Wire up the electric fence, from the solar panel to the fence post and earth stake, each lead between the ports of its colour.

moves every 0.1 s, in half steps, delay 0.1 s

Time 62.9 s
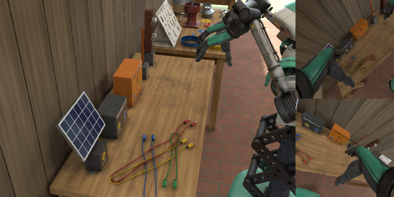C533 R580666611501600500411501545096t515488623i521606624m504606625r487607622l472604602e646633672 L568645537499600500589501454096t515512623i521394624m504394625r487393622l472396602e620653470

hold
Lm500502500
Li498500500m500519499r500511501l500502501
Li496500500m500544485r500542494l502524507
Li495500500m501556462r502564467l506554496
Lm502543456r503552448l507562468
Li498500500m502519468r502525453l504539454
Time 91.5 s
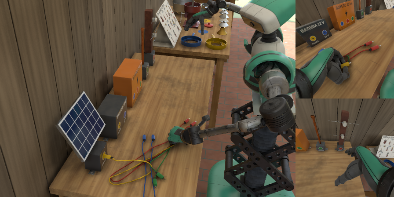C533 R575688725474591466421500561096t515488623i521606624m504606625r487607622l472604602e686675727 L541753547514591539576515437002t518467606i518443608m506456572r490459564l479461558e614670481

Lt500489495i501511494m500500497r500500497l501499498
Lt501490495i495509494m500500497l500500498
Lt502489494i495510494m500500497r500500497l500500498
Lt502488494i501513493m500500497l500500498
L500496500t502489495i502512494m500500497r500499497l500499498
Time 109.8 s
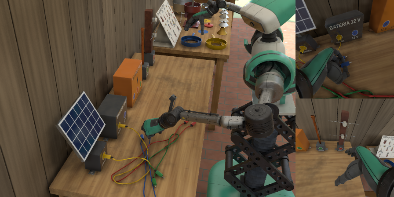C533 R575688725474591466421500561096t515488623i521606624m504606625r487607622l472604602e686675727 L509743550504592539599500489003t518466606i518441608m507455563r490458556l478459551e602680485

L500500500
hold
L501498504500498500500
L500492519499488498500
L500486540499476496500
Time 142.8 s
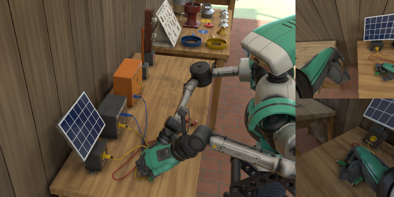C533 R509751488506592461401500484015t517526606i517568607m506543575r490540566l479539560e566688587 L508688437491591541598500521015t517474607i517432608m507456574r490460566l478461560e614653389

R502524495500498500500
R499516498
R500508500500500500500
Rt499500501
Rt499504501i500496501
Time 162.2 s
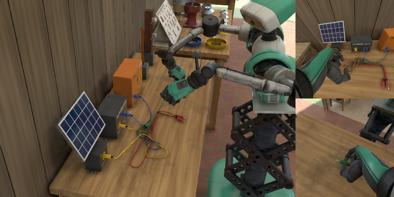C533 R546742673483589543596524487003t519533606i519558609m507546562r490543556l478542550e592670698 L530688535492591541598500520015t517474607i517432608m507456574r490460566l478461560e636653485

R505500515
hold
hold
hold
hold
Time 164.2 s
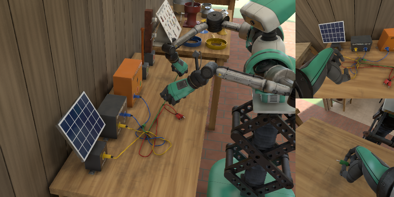C533 R552742691484589543596524486003t519533606i519558609m507546562r490543556l478542550e601668711 L530688535492591541598500520015t517474607i517432608m507456574r490460566l478461560e636653485

R509500526
R509500526
R508498527
R508498527
R509500526
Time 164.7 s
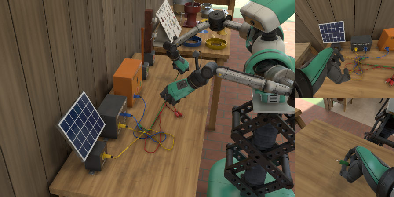C533 R554742698484589543596524486003t519533606i519558609m507546562r490543556l478542550e604668715 L530688535492591541598500520015t517474607i517432608m507456574r490460566l478461560e636653485

R509500526
R508500527i501490494
R508500527
R508500527
R508498527
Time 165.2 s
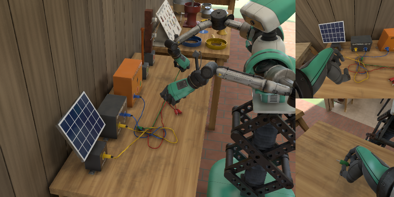C533 R556742705484589543596524486003t519533606i518557608m507546562r490543556l478542550e608668718 L530688535492591541598500520015t517474607i517432608m507456574r490460566l478461560e636653485

R509500524
R505500515
R502500506
hold
hold
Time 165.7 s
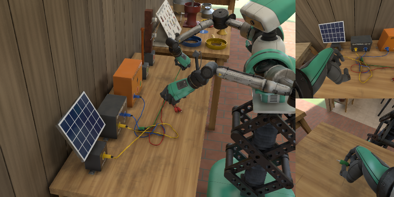C533 R558742710484589543596524486003t519533606i518557608m507546562r490543556l478542550e611667721 L530688535492591541598500520015t517474607i517432608m507456574r490460566l478461560e636653485

R503500509
R507500521
R509500526
R509500526
R509500524501500502500
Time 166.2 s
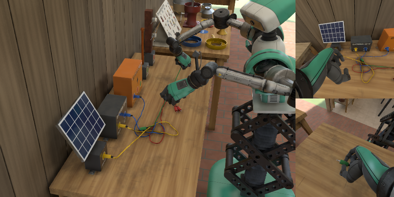C533 R559742713484589543596524486003t519533606i518557608m507546562r490543556l478542550e613667722 L530688535492591541598500520015t517474607i517432608m507456574r490460566l478461560e636653485

R508500523
R507498525
R507498525e513492508
R509500524
R509500524499500503500
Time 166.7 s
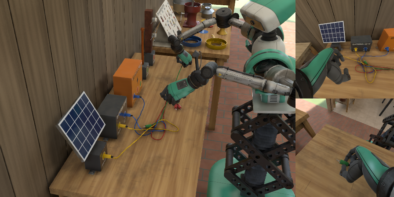C533 R561742720483589543596525486003t519533606i518557608m507546562r490543556l478542550e617667725 L530688535492591541598500520015t517474607i517432608m507456574r490460566l478461560e636653485

R509500524
R509500524t499507496
R508500523
R507500525
R507500525
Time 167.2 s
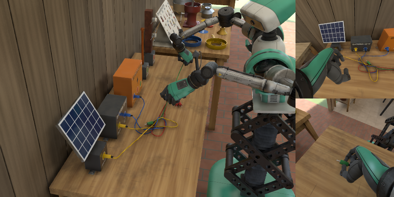C533 R563742726482589543596526486003t518533606i518557608m507546562r490543556l478542550e621667727 L530688535492591541598500520015t517474607i517432608m507456574r490460566l478461560e636653485

R509500524501500502500
R509498524
R509498524
R506500523
R507500525
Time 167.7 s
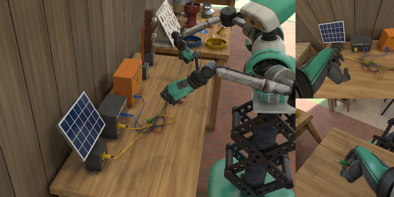C533 R565742732481588543595527486003t518533606i518557608m507546562r490543556l478542550e624667729 L530688535492591541598500520015t517474607i517432608m507456574r490460566l478461560e636653485

R509500524501500502500
R508498523
R505498515
R502500506
hold
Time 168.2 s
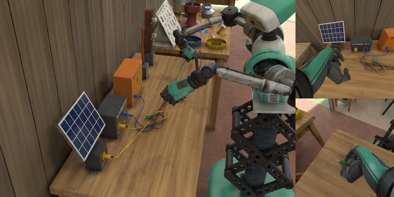C533 R567742738481588543595528486003t518533606i518557608m507546562r490543556l478542550e627667731 L530688535492591541598500520015t517474607i517432608m507456574r490460566l478461560e636653485

hold
hold
L499508520500508500500t500497500i500503500
L495520540498516501500t500497499i500503499
L491532558497522499500t500492497i501508497m500500498r500500498l501500498
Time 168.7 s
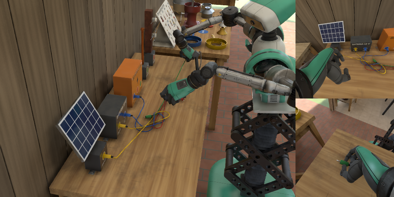C533 R567742738481588543595528486003t518533606i518557608m507546562r490543556l478542550e627667731 L530689536493591542598500518014t517474607i517432608m507456574r490460566l478461560e635653485

L491542569496528499500t500500499i500501500m500500501r500500501l501500500
L490552578496532501500t501496498i501505498m500500499r500500499l500500499
L491560582496532501500t500503502i499498502m500500502r500500501l500500501
L492568577496530501500t500499501i500502500m499500500
L490572574498528501500t500502502i500497502m500500501
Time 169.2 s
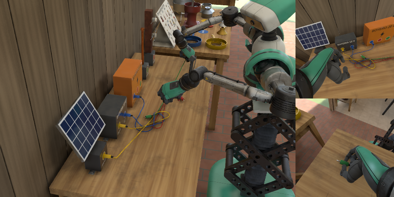C533 R567742738481588543595528486003t518533606i518557608m507546562r490543556l478542550e627667731 L528701555503592539600500492006t518468605i518438606m507456573r490460565l479461559e620661485

L492576571498526501500
L492580567496526501500
L493582564496526501500t500501500
L494582560498524501500
L496576553499520503500
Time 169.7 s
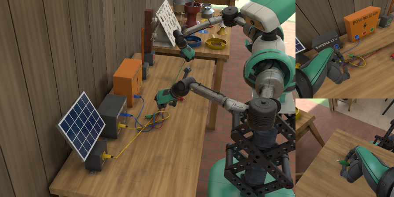C533 R567742738481588543595528486003t518533606i518557608m507546562r490543556l478542550e627667731 L525723574512593534594499467009t518470607i518435608m507456574r490460566l479461560e603676489

L495566544499516503500
L498550535499512503500
L498536524498510501500
L498518511
L499504504
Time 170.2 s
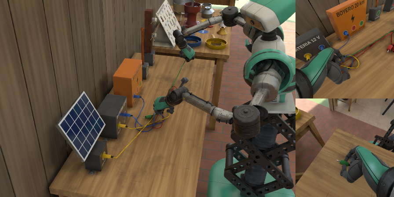C533 R567742738481588543595528486003t518533606i518557608m507546562r490543556l478542550e627667731 L524739584516594530588500453009t518471606i518435608m507456574r490460566l479461560e594687495

hold
hold
hold
L508510510501492504500
L516522520502484506500
L523532530503476508500
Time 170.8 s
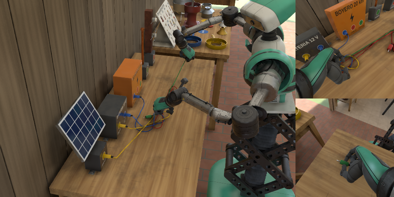C533 R567742738481588543595528486003t518533606i518557608m507546562r490543556l478542550e627667731 L525740586515594531589501455009t518471606i518435608m507456574r490460566l479461560e594688495

L526536535503472509500
L522538532505476509500
L516536526503482508500e498526511
L511534517501490504500
L503530509501496502500t500497500i500503500
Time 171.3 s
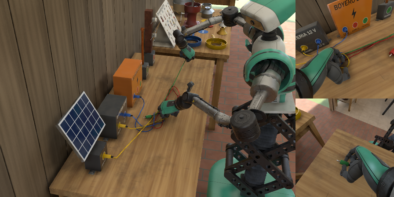C533 R567742738481588543595528486003t518533606i518557608m507546562r490543556l478542550e627667731 L530750594502594535596508474010t518471606i518435608m507456574r490460566l479461560e595694497

L501520504t500495500i500505500
Li500505500
Li500506500
Li501506499
Li501506499
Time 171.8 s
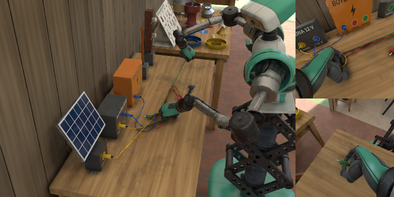C533 R567742738481588543595528486003t518533606i518557608m507546562r490543556l478542550e627667731 L531754595500593535597509476003t518466606i518440608m507456574r490460566l479461560e594697498

Lt500498500i501506499
Lt499497501i500505500
Li500505500
Lt499497500i500505499
Lt500496500i501505498
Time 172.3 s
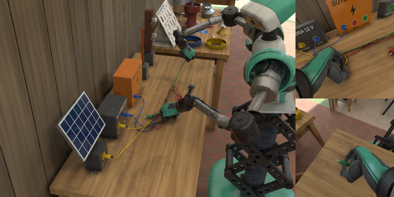C533 R567742738481588543595528486003t518533606i518557608m507546562r490543556l478542550e627667731 L531754595500593536597509476000t518464606i519447608m507456574r490460566l479461560e594697498

Li501505498
Lt500498499i501503498
Lt500495497i501507496m500500498r500500498l500500498
Lt501491495i502510493m500500497r500500497
Lm500500497l501500497
Lt500490495m500500497r500500497
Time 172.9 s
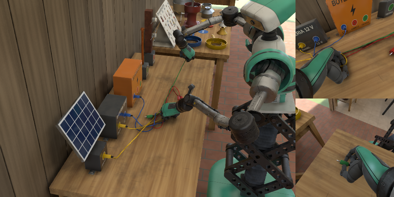C533 R567742738481588543595528486003t518533606i518557608m507546562r490543556l478542550e627667731 L531754595501594535597509476000t518463606i519449608m507456571r490460563l479461557e594697498

Lm500500497r500500497l501499497
Lm500500497
L499502498m500500497r500500497l500500498
Rt501507497i502490494 Lm500500497l500500498
Lm500500497r500499497l500500498
Lm500500497l500499498
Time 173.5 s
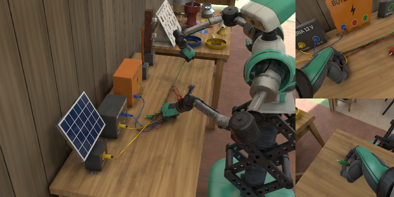C533 R567742738481588543595528486003t518533606i518557608m507546562r490543556l478542550e627667731 L531754595501593535597509476000t518463606i519449608m507456566r491460559l479460554e594697498

Lm500500497l500499498
L499500498m500499498r499499499
L497486497499500496500r499499499l500499499
L494472496497500492500
L490464497497498491500t501492496i502508495r500499499
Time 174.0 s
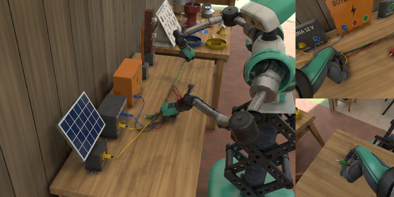C533 R567742738481588543595528486003t518533607i518557608m507546562r490543556l478542550e627667731 L530752595502594535597507476000t518463606i519449608m507455563r490458557l478459551e594696498

L489464498498494490500t500495498i501506497m500500499
L482466496499488492500t500496499i501505498r500499499
L475468494499482496500m499500500r500499500
L464466494499472498500i501505497
L456464495500464500500t500495498m500500501
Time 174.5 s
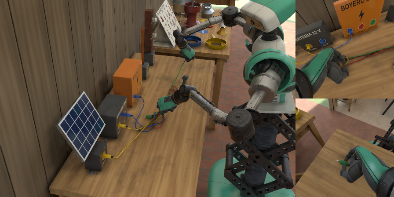C533 R567742738481588543595528486003t518533607i518557608m507546562r490543556l478542550e627667731 L525743594504594534599500487000t518464606i519449608m506455563r490457556l478458551e591695499

L450466492500458500500
L450468490498456501500
L450480490498452501500
L450492490500448500500t500494497i501506496e464518543
L450504490500448500500t500493497i501507496
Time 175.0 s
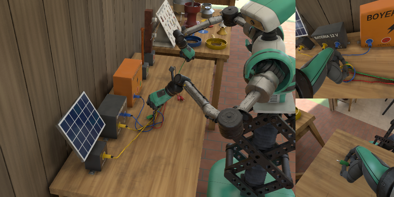C533 R567742738481588543595528486003t518533607i518557608m507546562r490543556l478542550e627667731 L512736591491594533596500528000t518464606i519449608m507455563r490457556l478458551e584699507

L451510488498448501500t500494497i501506496
L453512487498448501500t500493497i501507496
L455514488498450501500t501492496i502508495
L465518485498454501500t501491496m500500499
L476522481501462502500t501490495i502509494
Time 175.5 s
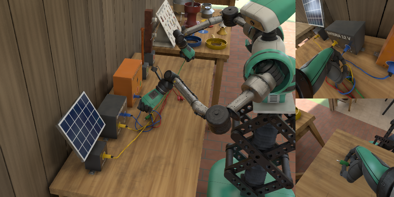C533 R567742738481588543595528486003t518533607i518557608m507546562r490543556l478542550e627667731 L498739588477594525573500569000t518464606i519449608m507455563r490457556l478458551e576704521

L488524479501468502500t501491496
L494526477498472501500t500494497i501506496
L496526476498474501500t500495498i501505497
L494526479500474500500m500500501e498504511
L494524479500476500500
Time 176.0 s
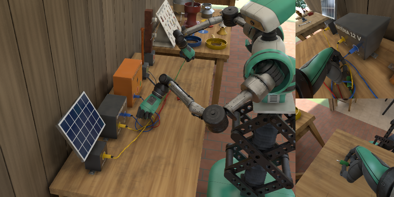C533 R567742738481588543595528486003t518533607i518557608m507546562r490543556l478542550e627667731 L495746581470594517550500586000t518464606i519449608m507455562r490457556l478458551e574708528

L496520482500480500500i501505497
L498514490500488500500t500498499i500501498m500500502r500501502l500501501
Lt500503500i499493499m500501507r500501504l501502505
Lt500507500i499488499r500501506
Lt500508501i499487500m499501509r500501504l500501504
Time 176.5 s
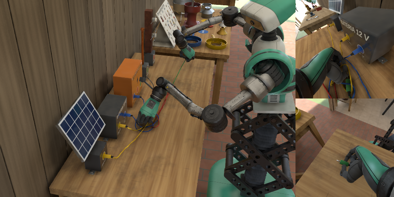C533 R567742738481588543595528486003t518533607i518557608m507546562r490543556l478542550e627667731 L494749578468594513539500592000t518465606i519445607m507456567r490458559l479460554e574709530

Li499490500
Lt500502500r500500502l500500502
Li500499501r500500502
Li500501501
Lr500500502l500500502
L502496499
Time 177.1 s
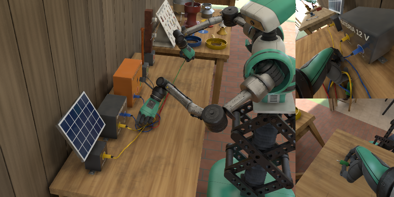C533 R567742738481588543595528486003t518533607i518557608m507546562r490543556l478542550e627667731 L494749578468594513539500592010t518471606i518434608m506457574r490459564l478461558e574709530

L506484498500502500500i500501500
L513470495500504500500r500501501l501500501
L517464494500508500500
L520464491500510500500
L528460484500512500500
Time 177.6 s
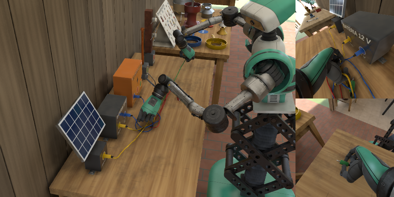C533 R567742738481588543595528486003t518533607i518557608m507546562r490543556l478542550e627667731 L497744578469594514542500591010t518471606i518435608m506457574r490460566l479461560e575708527

L537456478500516500500t500499500
L542452474499522498500
L543452472499524498500e528466437
L536460476502520499500t499500500
L526472482502514499500
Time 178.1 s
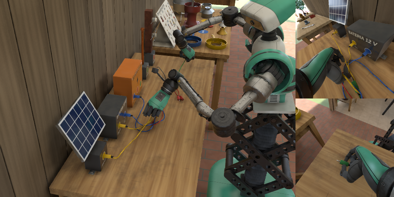C533 R567742738481588543595528486003t518533607i518557608m507546562r490543556l478542550e627667731 L506732572472594519557501582009t518471606i518435608m506457574r490460566l479461560e580702513

L514486491
hold
hold
hold
hold
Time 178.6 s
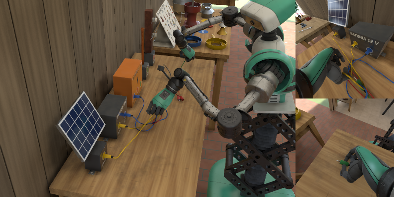C533 R567742738481588543595528486003t518533607i518557608m507546562r490543556l478542550e627667731 L510728570473594521562500579010t517471606i518435608m506457574r490460566l479461560e583699508

hold
R504500511 L500500494500502500500
R507500525 L500502489t501499500
R509498531501500502500 L500504487
R511498530 L500504489500502500500t501500500
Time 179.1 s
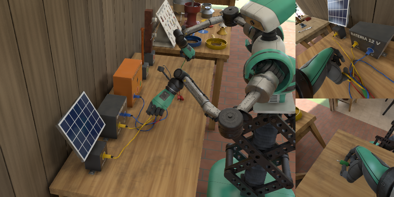C533 R568742741480588543595528486003t518533607i518557608m507546562r490543556l478542550e628667731 L510729568473594521562500578009t517471606i518435608m506457574r490460566l479461560e584698507

R510500528 L500504489
R508500529501500502500 L500504487500502500500
R508500529 L500504487
R510500528 L500506489500502500500t499503500i499498500
R510500528 L500506489t499509501i499492499
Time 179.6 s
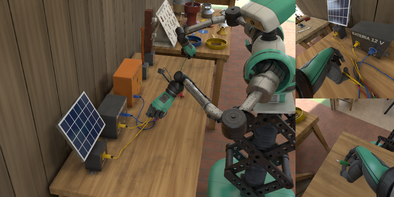C533 R570742749479588543595529486003t518533607i518557608m507546562r490543556l478542550e632668733 L510730565474594522564500577010t518471606i518435608m506457574r490460566l479461560e586697504

R508500529501500502500 L500506489500502500500t497515501i498487499
R508500529e510494503 L500506489500502500500t496522507i498483508
R510498528 L500508487500502500500t496526513i498483517
R510498528501500502500 L500514483500504500500t496528513i499483516
R509500526 L502520476500504500500t499518509
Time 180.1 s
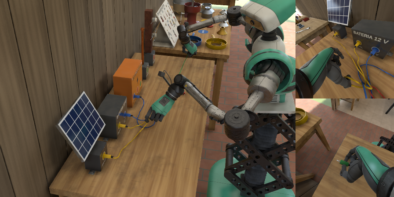C533 R573742757478587544594530486003t518533607i518557608m507546562r490543556l478542550e635667734 L510732562474594522565500576048t514498617i515413621m506457574r490460566l479461560e589696502

R505500515 L501524474500504500500t501507503
L501526474500504500500t502497501
L501526472500504500500t501494501
Rt501508496i502491495 L500526470500504500500t500494501
L501526472500504500500t500494501
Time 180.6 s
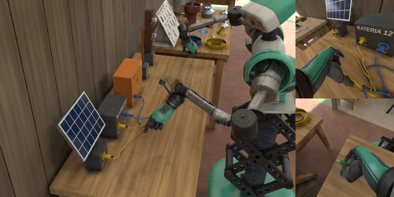C533 R574742760478587544594531486003t518533607i518557608m507546562r490543556l478542550e637667734 L510739555475594523568500573061t515507624i515406625m506457574r490460566l479461560e594693497

L501526474500504500500t500494501
L501524474500504500500t500495500
L501522474500504500500
L502512482t500498500
L503502490
